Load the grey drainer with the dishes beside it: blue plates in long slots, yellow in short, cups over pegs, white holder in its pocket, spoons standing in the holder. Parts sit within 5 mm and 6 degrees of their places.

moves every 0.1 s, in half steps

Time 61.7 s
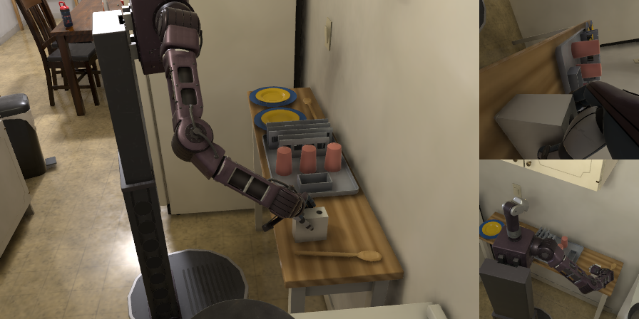C532 R539699484557582506489500599042t513512605i517566606m503566605r489566602l477567592e467625475

Rt500501500m501500500r500499500l500495500
Rt500509499i500497500m500500499
Rt501516497i500493499m500499499r500499500
Rt501516497m500496499l500499500
R500488503t500516497i500490498m500494499
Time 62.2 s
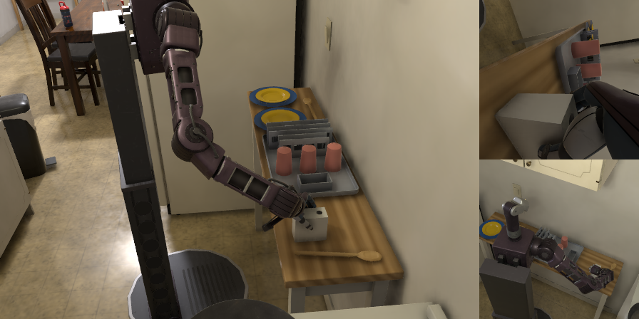C532 R539699484557582506489500599040t514513604i517566606m503566605r489565602l477564592e467625475

R500466503
R503446515r501498499
R508432542
R513436571500502500500
R519446596
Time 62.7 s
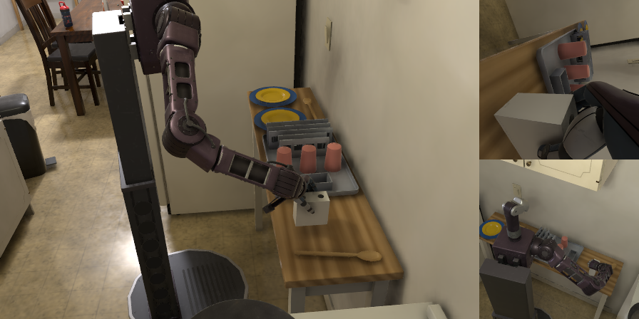C532 R541687491557582505490500599039t514513604i518565605m503565605r490565602l477563592e463617469

R522464608
R524474612501502498500
R524484612
R524488615500502500500e547508514
R524496615500502500500
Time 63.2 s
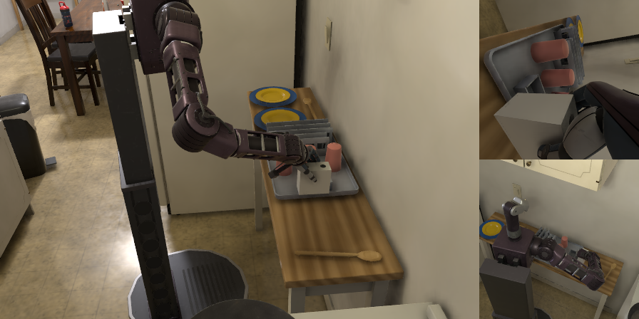C532 R546681518557582504492501600039t514513604i518565605m503565605r490565602l477563592e472614469

R524506612t498516498r500499500l501499500
R519514596502502501500
R515516572
R508512545
R503506522
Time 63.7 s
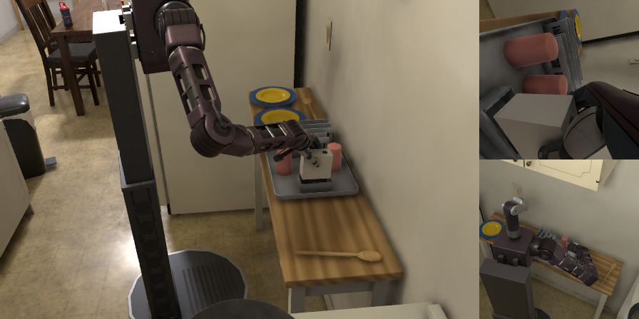C532 R551683539557582504493500600039t512513605i518564605m503565605r490565602l477563592e479625478

R500502510
hold
hold
hold
R498508503498500496500
R496518505496500495500
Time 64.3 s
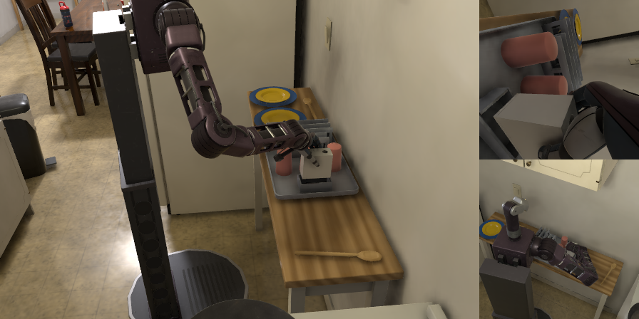C532 R551684540558582504493500600039t512513605i518564605m503565605r490565602l477563592e479626479

R496526505
R496528505
R498528503
R498526503
R498524503498500499500
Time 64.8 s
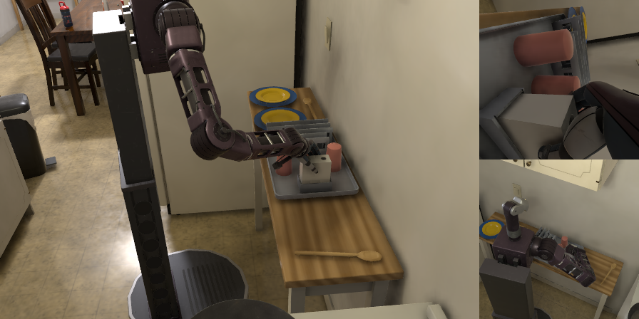C532 R551691541559581503493501600039t512513605i518564605m503565605r490565602l477563592e478629482

R498520503
R499518502t500516497i500492499m501496500r499499500
R500516503t500512498i500494499m500497500l500499500
R499510502t500504500i500498500m500499500r500499500l500499500
R499504502t500499500i500501500m500501500r501501500l500501500
